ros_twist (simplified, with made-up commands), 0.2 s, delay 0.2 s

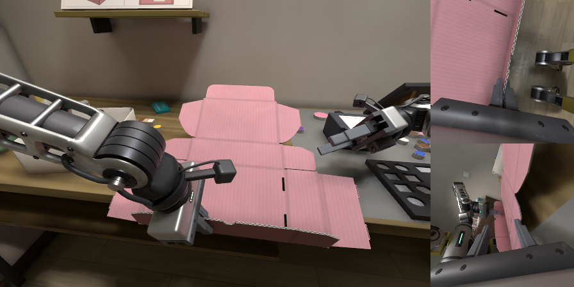R 498 -221 103, -24 93 -26, 61 -7 -79, 50. L 351 35 12, 22 -36 -91, -96 7 -27, 2. Base. Head 3 32. Camera 129 5 330, 85 5 -53, 6 -100 0

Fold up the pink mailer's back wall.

right_twist: {linear: {x: 0.003, y: 0.154, z: -0.011}, angular: {x: 0.00, y: 0.00, z: 0.00}}
right_gripper: {position: 0.050}
left_twist: {linear: {x: 0.001, y: 0.000, z: -0.004}, angular: {x: 0.00, y: 0.00, z: 0.00}}
left_gripper: {position: 0.000}
cmd_vel: {linear: {x: 0.000, y: 0.000}, angular: {z: 0.00}}
head: {pan: 0.00, tilt: 0.00}
